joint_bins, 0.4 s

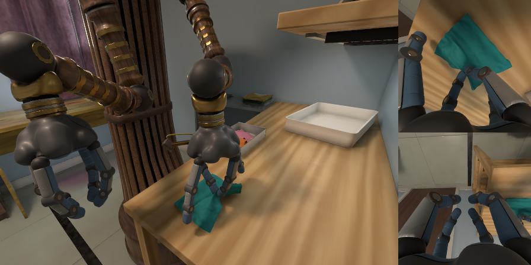R joints -62 16 112 125 -4 -109 -99, 451 -486 909, 25 0 -97, 67 72 18, 32, tips 0 -26 179, 26 0 178, 0 26 179, -26 0 179. L joints -17 36 -46 71 20 -94 60, 601 -227 848, 11 0 -99, -99 0 -11, 0, tips 0 12 181, 116 0 177, 0 -7 181, -116 0 177. Torso joints 482. Base. Camera 825 -540 1178, -62 68 -40, 75 66 -4

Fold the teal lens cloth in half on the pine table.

128 128 128 128 128 128 128 42 128 128 128 128 128 128 128 128 128 128 128 128 131 125 124 140 116 126 132 0 128 128 128 128 128 128 128 128 128 128 128 128 128 128 128 128
